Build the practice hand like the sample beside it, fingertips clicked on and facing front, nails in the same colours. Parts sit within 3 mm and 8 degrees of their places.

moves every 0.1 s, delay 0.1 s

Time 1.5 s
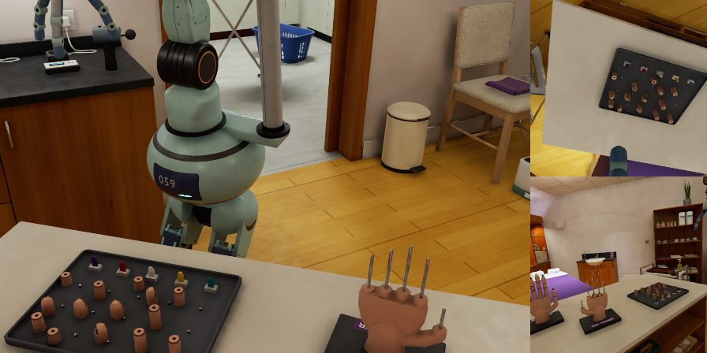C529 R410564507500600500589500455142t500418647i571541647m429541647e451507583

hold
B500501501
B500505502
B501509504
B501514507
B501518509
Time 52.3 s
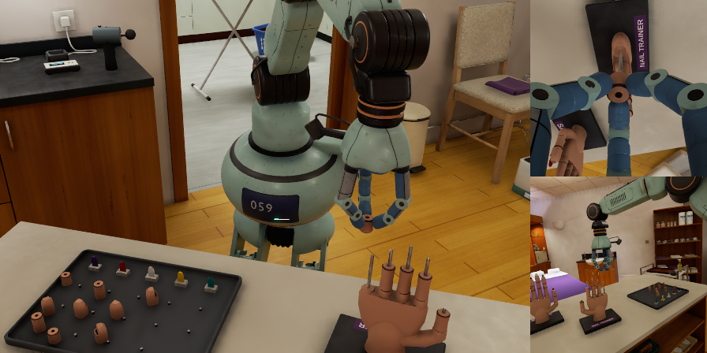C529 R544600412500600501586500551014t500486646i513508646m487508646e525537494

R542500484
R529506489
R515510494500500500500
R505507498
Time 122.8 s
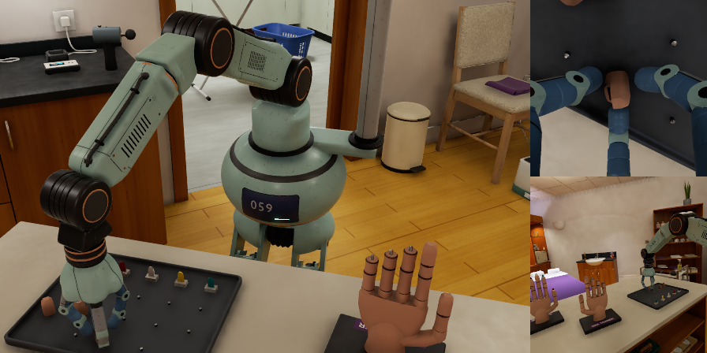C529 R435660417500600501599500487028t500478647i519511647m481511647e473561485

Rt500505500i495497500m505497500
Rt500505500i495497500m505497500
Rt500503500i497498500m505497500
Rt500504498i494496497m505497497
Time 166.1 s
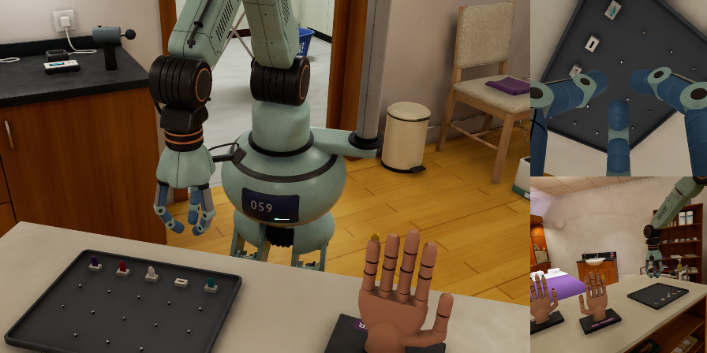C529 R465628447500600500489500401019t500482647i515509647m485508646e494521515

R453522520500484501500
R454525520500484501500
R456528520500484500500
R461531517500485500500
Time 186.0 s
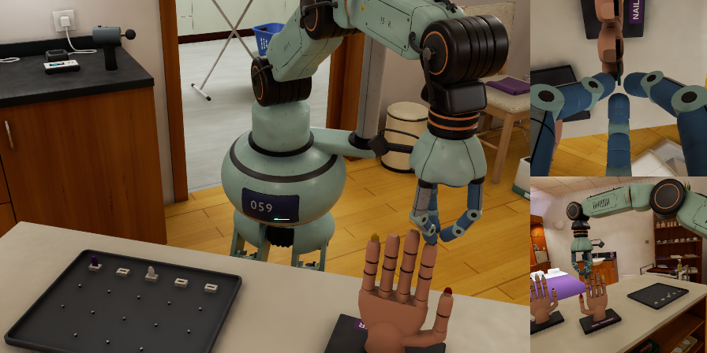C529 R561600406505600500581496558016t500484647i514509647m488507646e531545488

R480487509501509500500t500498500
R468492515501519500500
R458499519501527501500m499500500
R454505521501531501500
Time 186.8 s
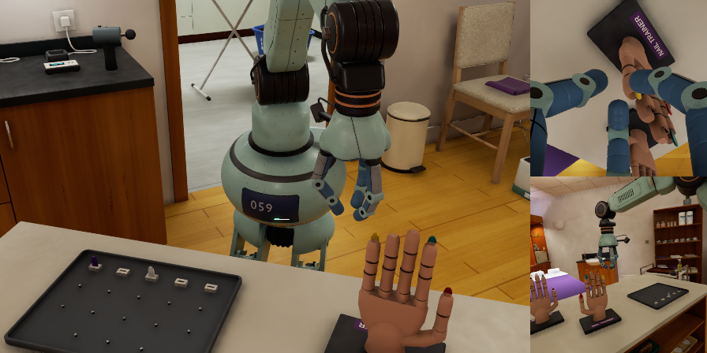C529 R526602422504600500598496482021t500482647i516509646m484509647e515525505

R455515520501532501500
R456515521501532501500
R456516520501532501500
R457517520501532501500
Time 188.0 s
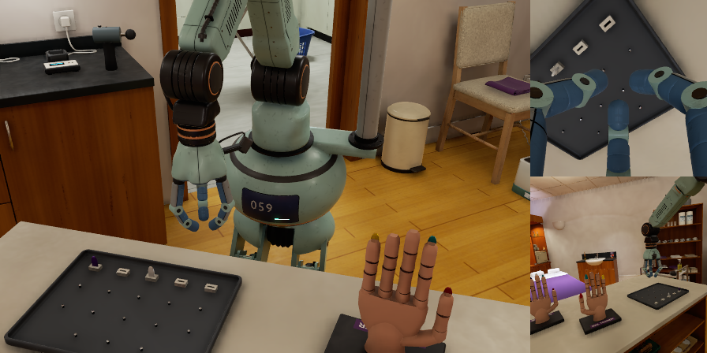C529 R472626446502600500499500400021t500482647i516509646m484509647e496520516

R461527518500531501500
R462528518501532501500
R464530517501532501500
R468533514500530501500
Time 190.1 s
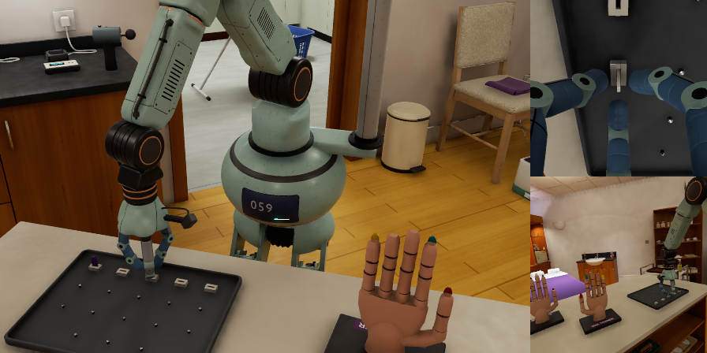C529 R448658456500600500430500428021t500482647i516509646m484509647e480532505

hold
Rt500506500i496498500m505497500
hold
Rt500506500i496498500
Rt500506500i496497500m505497500
Rt500506500i496497500m505497500
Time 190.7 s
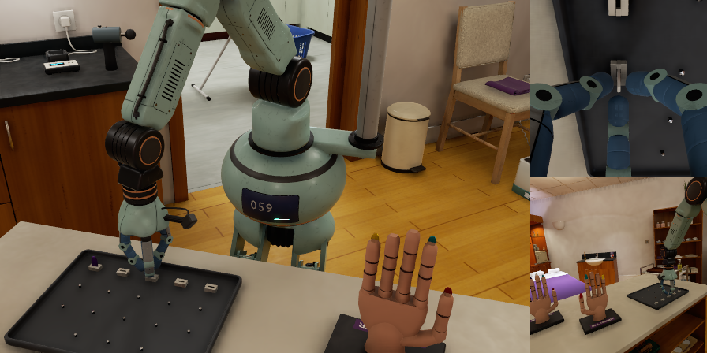C529 R448658456500600500430500428010t500488647i512507647m489506647e480532505

Rt500506500i496497500m505497500
Rt500505500i495498500m505497500
Rt500503498i498499498m503498498
Rt500504497i496497497m505497496
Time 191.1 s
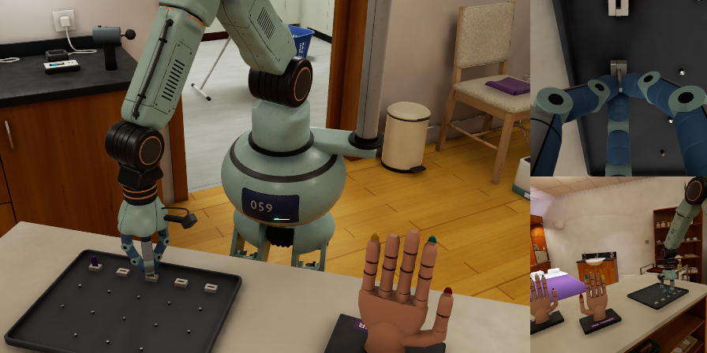C529 R448658456500600500430500428002t500493648i509506647m493504648e480532505

hold
R500497500
R500491500
R502480499
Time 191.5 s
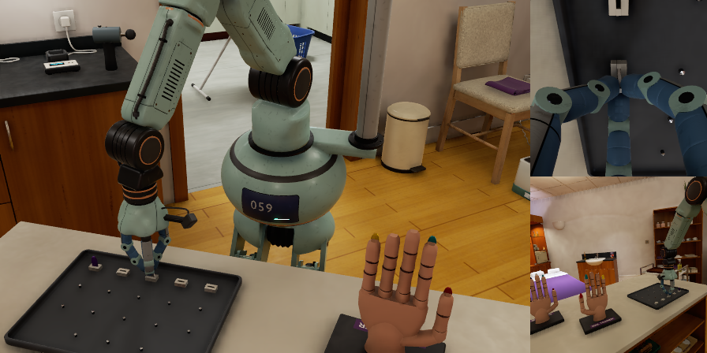C529 R448657456500600500430500428001t500493647i509505646m493504647e481531506

R504468498
R511460495
R522458490500501500500
R531461485501502500500
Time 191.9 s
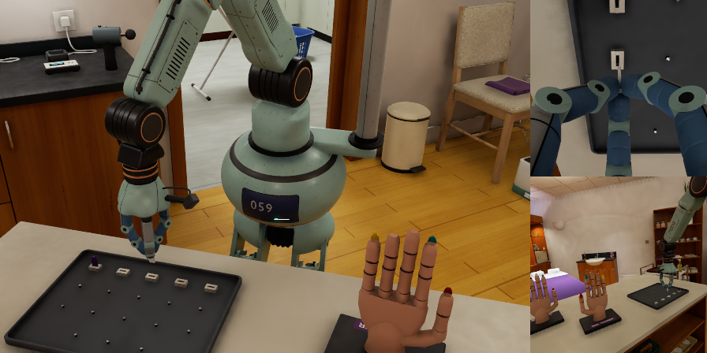C529 R453641454500600499430499429001t500493647i509505646m493504646e487524513

R535465484501502500500
R538468482
R540470481500502499500
R541473481
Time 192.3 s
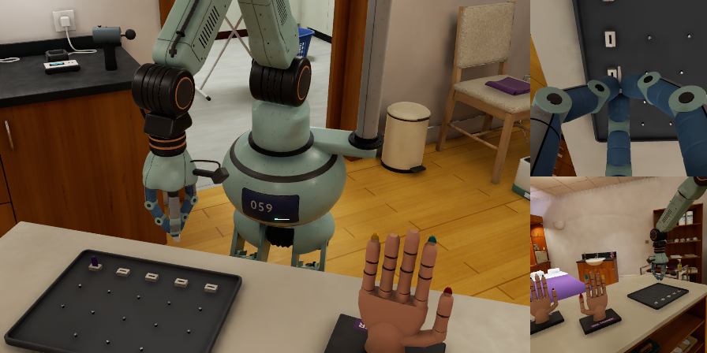C529 R467628448499600500428500430001t500493647i509505646m493504646e496520516

R542475481500501500500
R544476481500502500500
R544477480
R544479480499501499500
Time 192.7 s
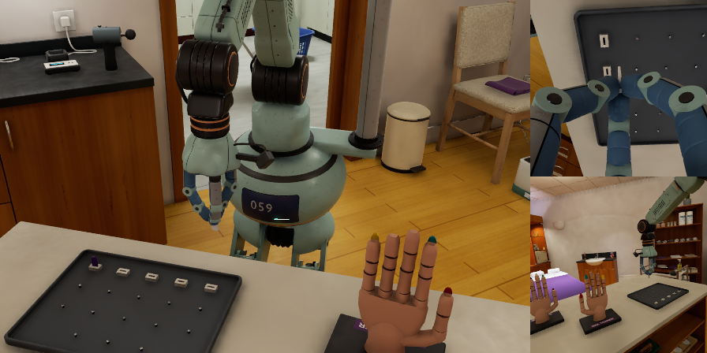C529 R486617440499600500426499432001t500493647i509505646m493504646e503518517

R544480480499502499500
R545480479
R545480479500502500500
R545481479
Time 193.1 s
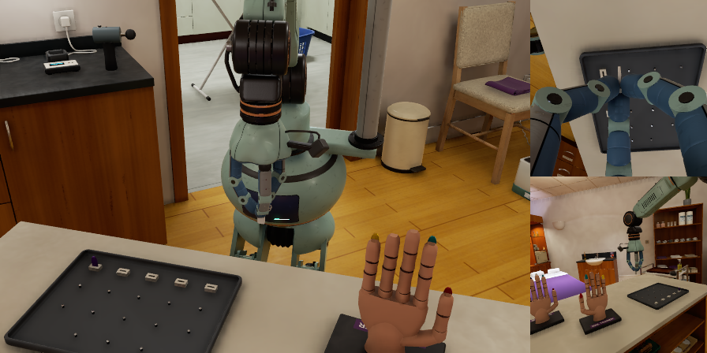C529 R507606430499600499424499435001t500493647i509505646m493504646e508520514

R545483480500501499500
R545483480500502499500
R546483479
R546485479500501500500
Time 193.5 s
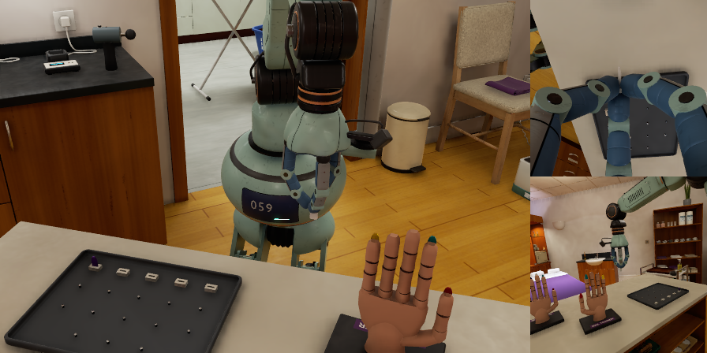C529 R527599421499600500423499436001t500493647i509505646m493504646e515525506

R547486479500502500500
R545487479
R542489480499501499500
R534492484499501499500
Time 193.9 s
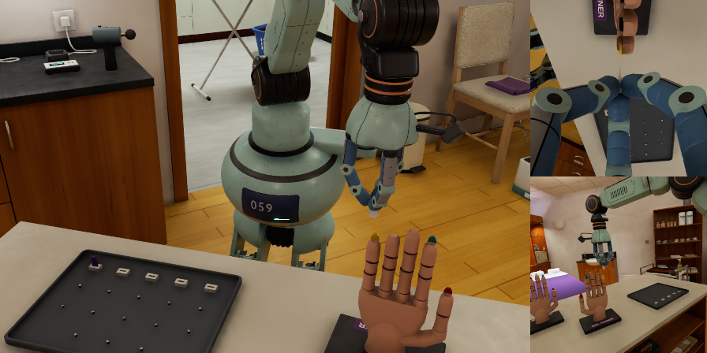C529 R545593414499600500422499438001t500493647i509505646m493504646e525534497

R523497490
R513500494
hold
hold
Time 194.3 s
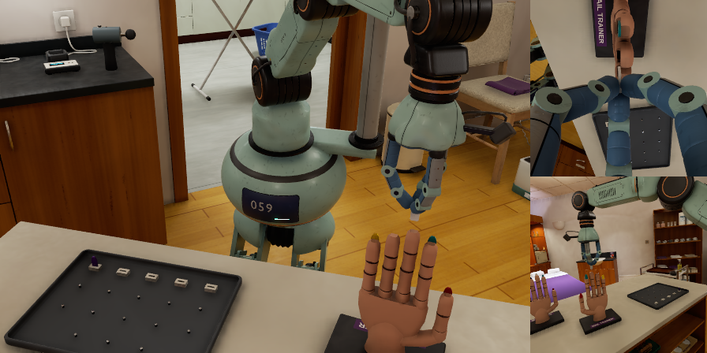C529 R554592410499600499421499438001t500493647i509505646m493504646e529539493

hold
R502504504496502503500
R504508507492504506500
R503509507492503505500
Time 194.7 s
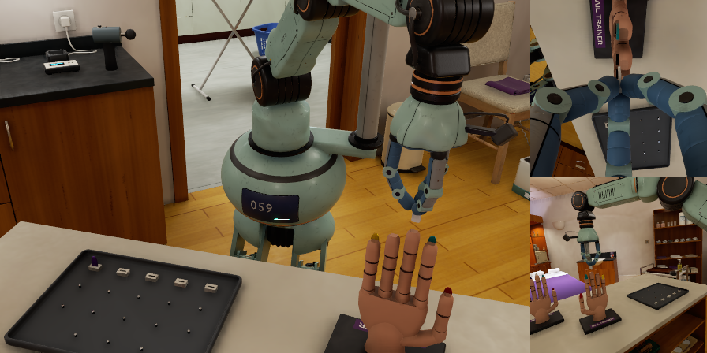C529 R554594411495600494420492441001t500493647i509505646m493504646e529535497

R501509503
R499508498498500501500
R499506496
R499504498
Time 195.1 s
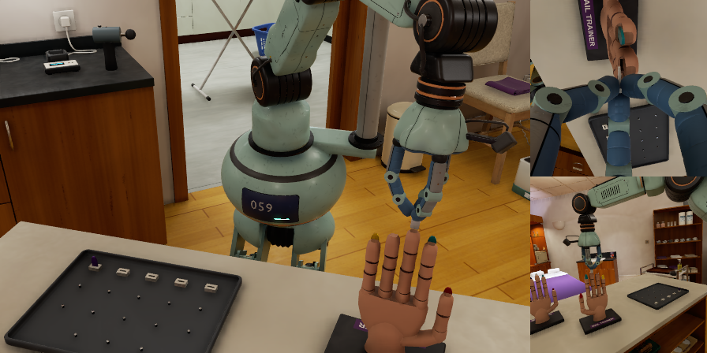C529 R554597411492599489419487442001t500493647i509505646m493504646e529533499

R499503499
R499504499502500499500
R499504498504500498500
R499504498506500498500
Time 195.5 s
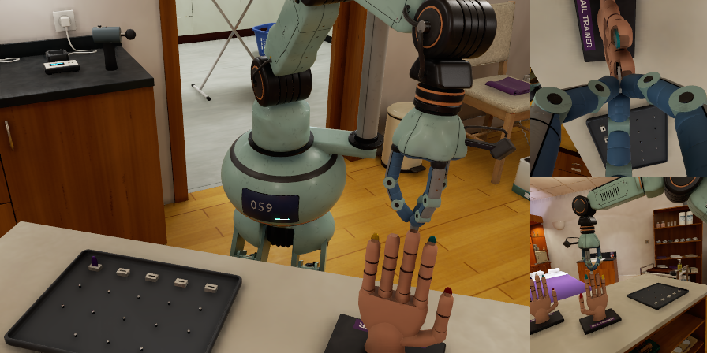C529 R554599410494599492419490442001t500493647i509505646m493504646e529534497

R500504498507500497500
hold
hold
hold
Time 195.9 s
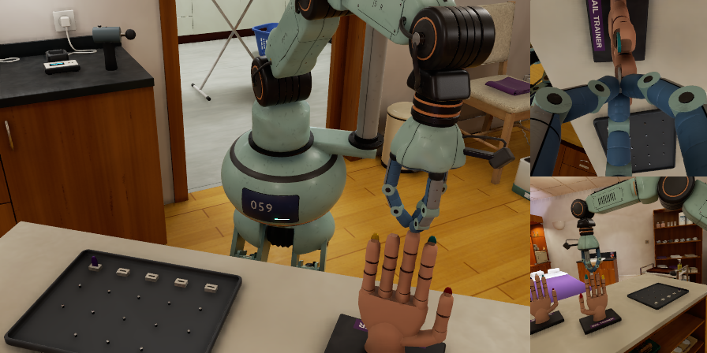C529 R554600410496600498419496441001t500493647i509505646m493504646e529538493

hold
Rt500503499i498497499m503498499
R500499499t500501500i499499500m501499500
Rt500499500i501501500m499501500
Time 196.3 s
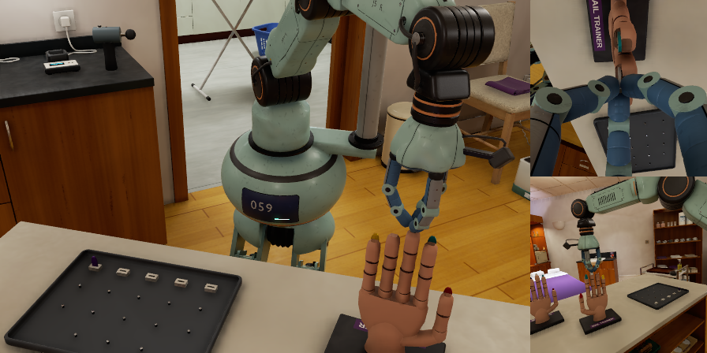C529 R554600410496600498419496441002t500492647i509505647m493504647e529538493

R499499501t500497500i503502500m497502500
R494498503t500495499i504503499m495503499
R486498505t500490500i508504500m493504500
R473501511t500492500i504502500m494503500
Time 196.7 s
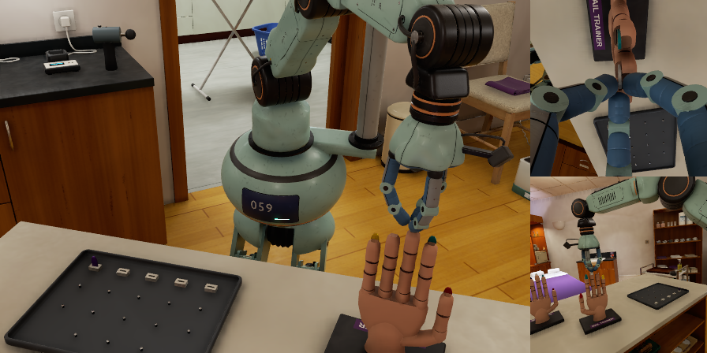C529 R551599411496600498419496442012t500487647i513508646m489507646e527536495

R461504516501499500500t500495500
R453506519501498500500
R451508520500498500500
R450510521500498500500
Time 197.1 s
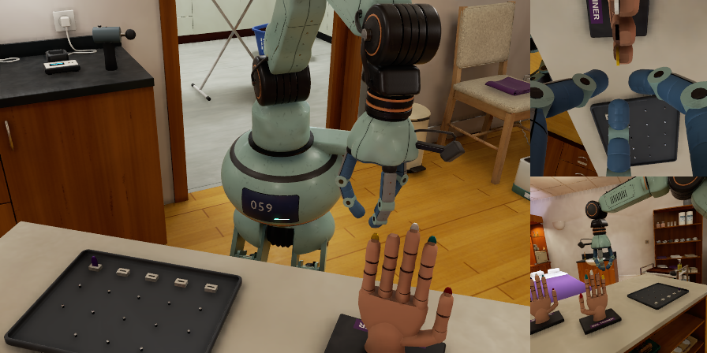C529 R535601417497600498420496440020t500482647i515509646m485509647e518527504

R451511521
R451512520501499500500
R451512520501498500500
R450513520500498500500
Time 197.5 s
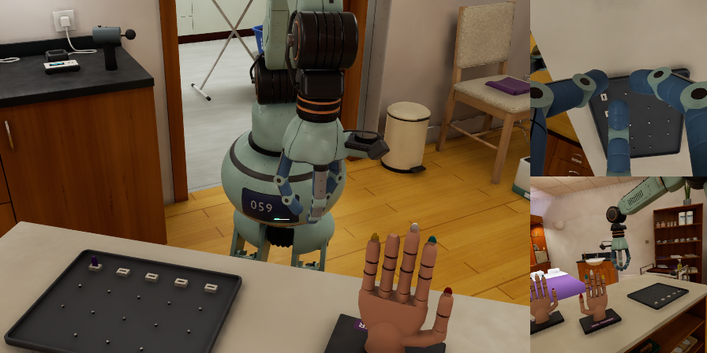C529 R513606426497600499422497438020t500482647i515509646m485509647e510521511

R450513520500498500500
R451513520
R452514520501498500500
R451515520
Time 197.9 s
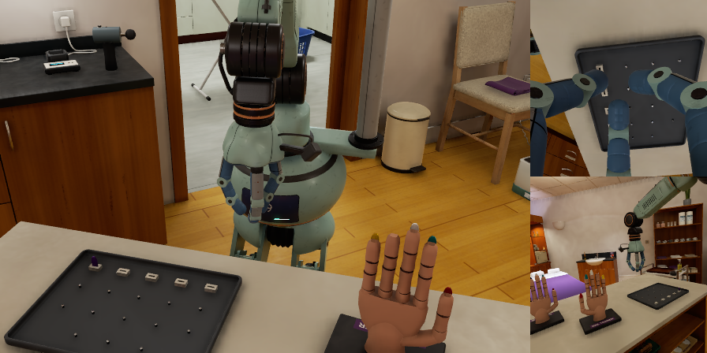C529 R492612435498600499423498436020t500482647i515509646m485509647e503519516

R451515520500498500500
R451516520
R452517520500498500500
R453517520
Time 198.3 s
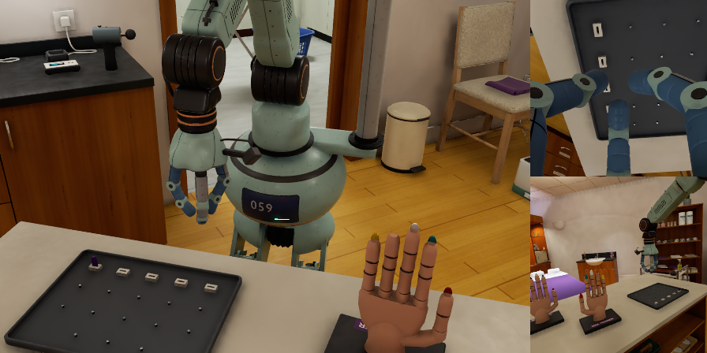C529 R471619443499600499425499434020t500482647i515509646m485509647e496519517

R452518519501498501500
R453519519
R453520519500499500500
R453521520500498500500
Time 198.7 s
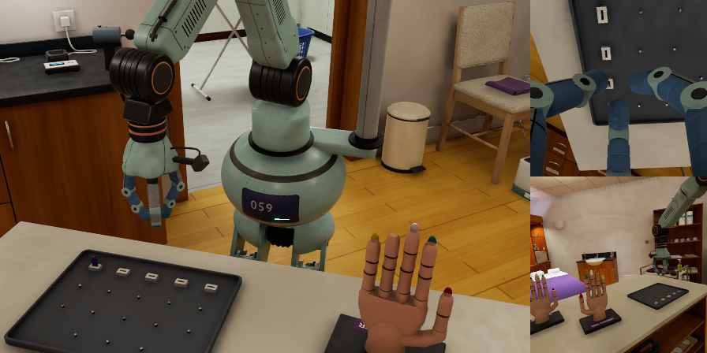C529 R450627451500600499427499432020t500482647i515509646m485509647e488522516

R454523519
R456525518500498500500
R457527518
R462530516501499501500
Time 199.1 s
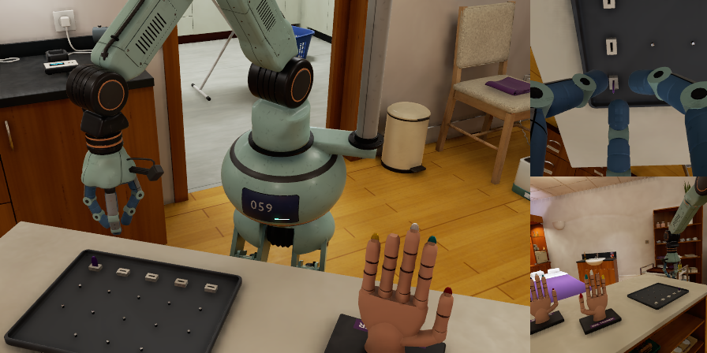C529 R430637460501600499429500430020t500482647i515509646m485509647e476528513

R469531513501499501500
R481527508500499500500
R492518503
R498509501
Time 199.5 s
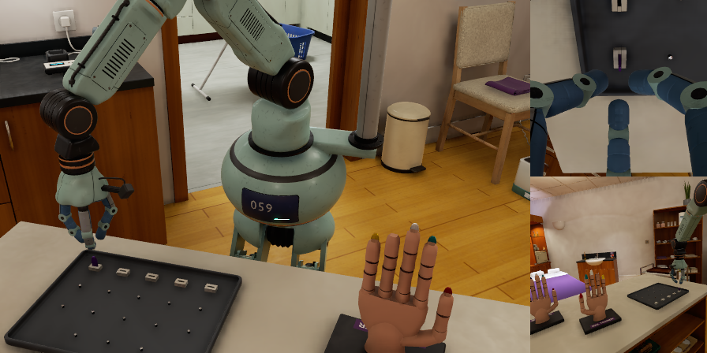C529 R419649464501600500430501429020t500482647i515509646m485509647e468534511

hold
hold
hold
R501505500500499501500
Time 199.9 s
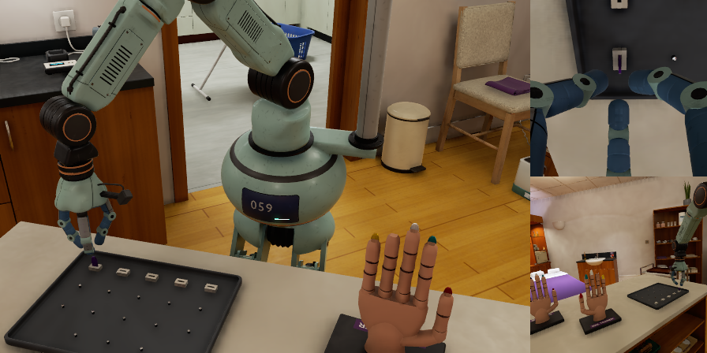C529 R419651464501600500430500429020t500482647i515509646m485509647e468535510

R501510499
R500513499500499500500
R500513500
R500511500
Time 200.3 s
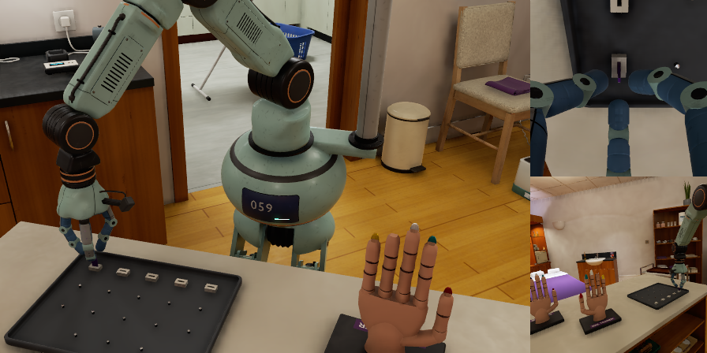C529 R419656464500600500431500428020t500482647i515509646m485509647e467537509

R500509500
hold
hold
hold
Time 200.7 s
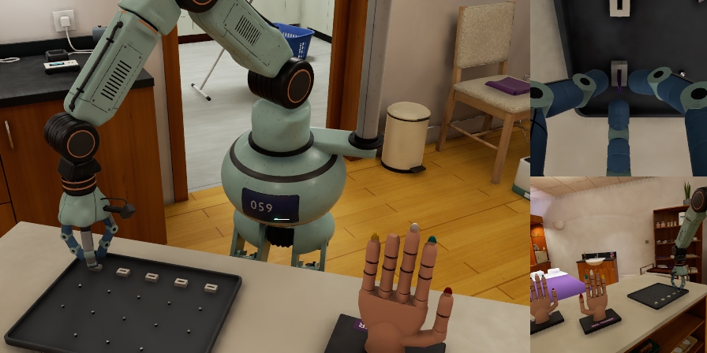C529 R419658464500600500431500428020t500482647i515509646m485509647e466538508

Rt500505500i496498500m504497500
hold
Rt500505500i496498500m505497500
Rt500505500i496498500m505497500
Rt500505500i496498500m505498500
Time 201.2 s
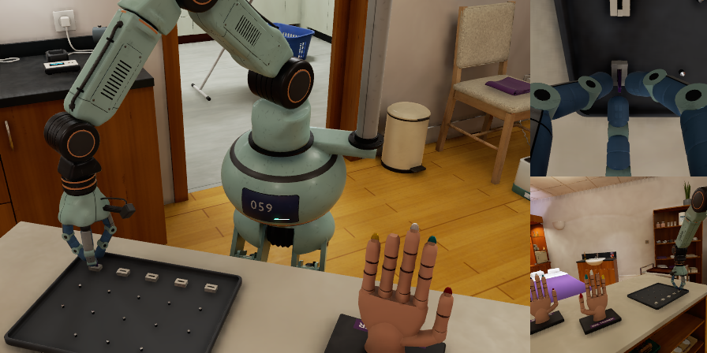C529 R419658464500600500431500428010t500487647i512507646m489506647e466538508

Rt500505500i496498500m505497500
Rt500505500i496497500m505497500
Rt500503500i498498500
Rt500503497i496497497m505497496
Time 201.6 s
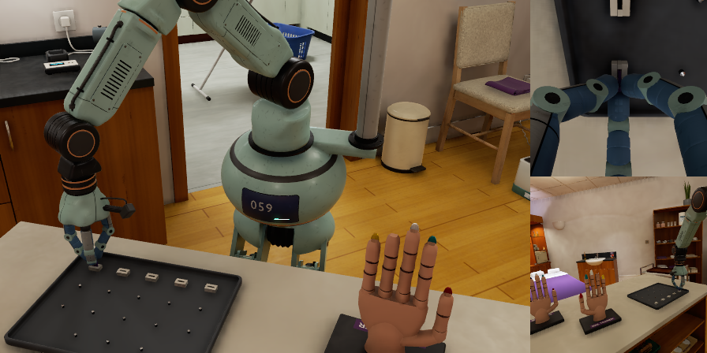C529 R419658464500600500431500428002t500492648i509505647m493504648e466538508

R500501500t500503497
R500497500
R500490500i496498498m504498498
R502479499
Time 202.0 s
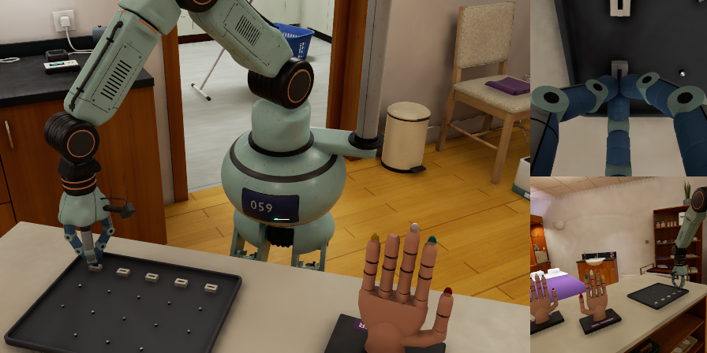C529 R419657464500600500431500428001t500492646i508505646m494503646e467537509

R506468497
R515461493500501500500
R527460489
R537464485501501500500
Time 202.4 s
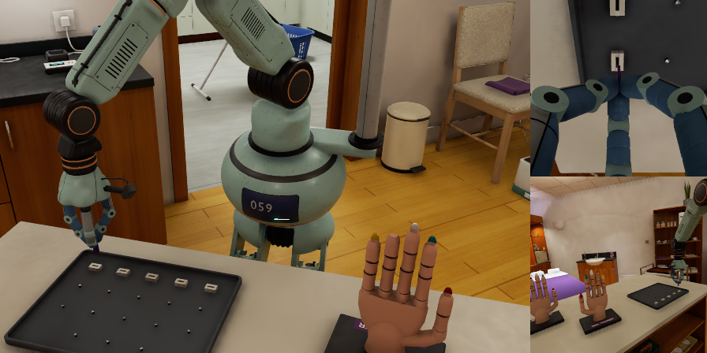C529 R423643462500600499430499428001t500492646i508505646m494504647e475529513

R542468482501502500500
R544471481
R546474481500501499500
R547476481500501499500
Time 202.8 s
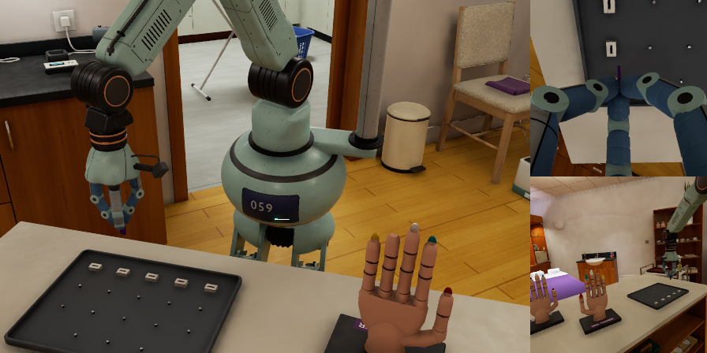C529 R444628454499600500429500430001t500492646i508505646m494503647e486522516

R547478480500502500500
R547479480
R548480480500501499500
R548481480500502499500
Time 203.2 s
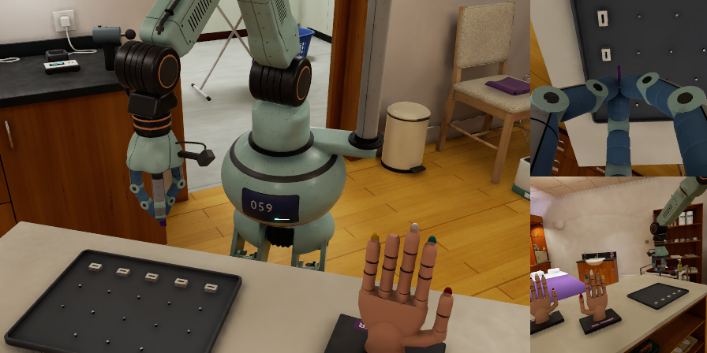C529 R462620446499600500427499431001t500492646i508505646m494503647e495519518

R549481480
R549482480499501499500
R548484480499501499500
R549484480500502499500
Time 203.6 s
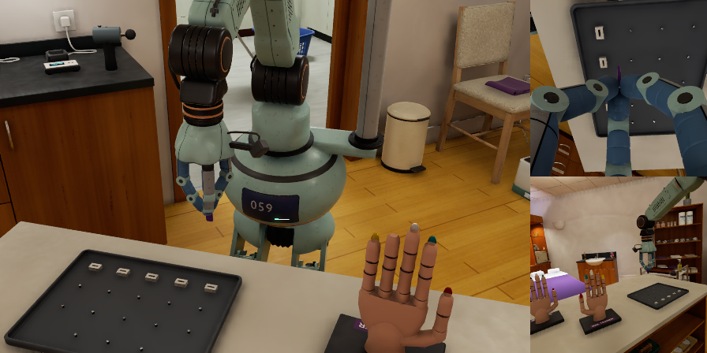C529 R484611438499600500426499433001t500492646i508505646m494503647e502518517

R549484479
R549485479500501500500
R550486480500502500500
R551486480
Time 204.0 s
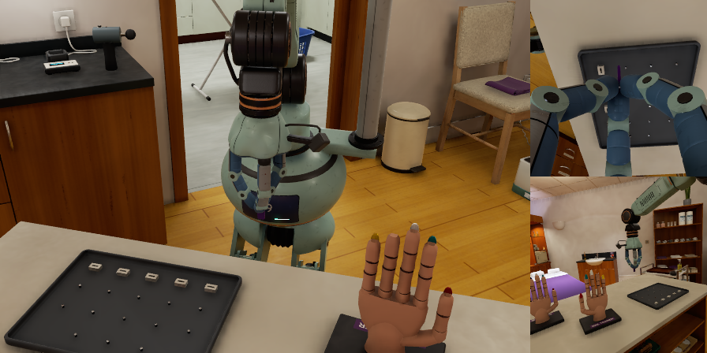C529 R505605429498600500424499435001t500492646i508505646m494503647e509521512

R550487479500501499500
R549488479500501499500
R550488479499502499500
R549489480
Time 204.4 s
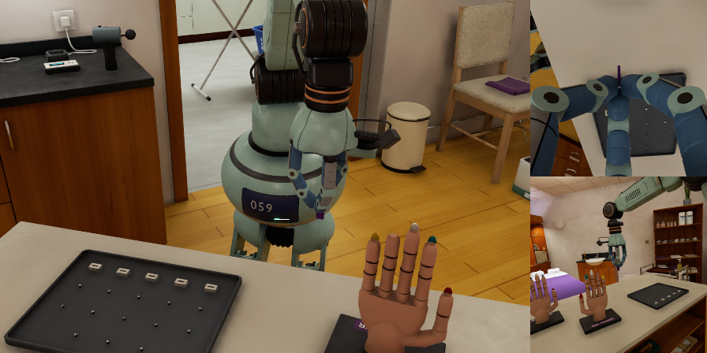C529 R527599421499600500423499436001t500492646i508505646m494503647e517526504

R547491481500501500500
R538494484500501500500
R526498489
R514500494
